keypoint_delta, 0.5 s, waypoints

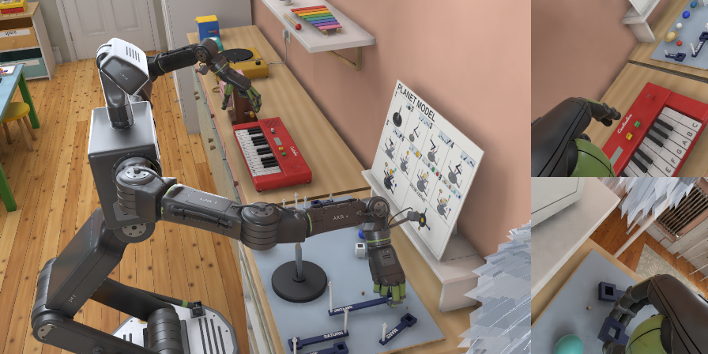R 261 978 938, 0 100 0, 22 0 -98, 22, tips 15 29 124, 23 66 125, 7 66 125, -10 41 58, -21 40 53. L -127 777 1645, 0 100 0, -98 0 21, 96, tips 15 12 123, 24 -105 124, 6 -106 125, -10 -40 66, -22 -39 60. Base. Camera 1802, -3 54 84, 100 5 0

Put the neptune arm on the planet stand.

R499442501498501484497501515t503525491i498488496m499486494r500500499l500501498 L500500500t500500500i499500500m500500500r500500501l501500501 B500501500
